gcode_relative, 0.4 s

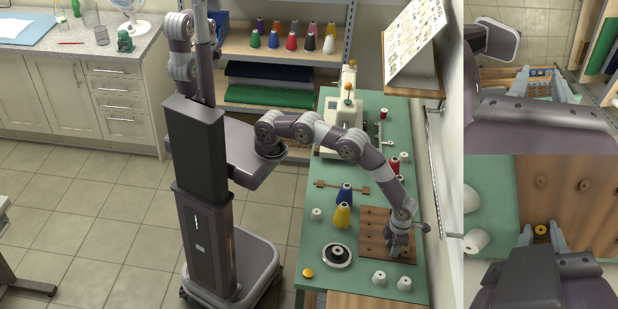R 42 -708 20, 0 1 -100, 80 60 0, 36. L 297 249 328, 14 3 -99, 97 22 14, 44. Base. Camera -1084 -850 1418, 60 44 -67, 56 -82 -4

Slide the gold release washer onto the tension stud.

T1 G91 G1 X0.0 Y0.0 Z2.5 A0.0 B0.0 C0.3 S0.0
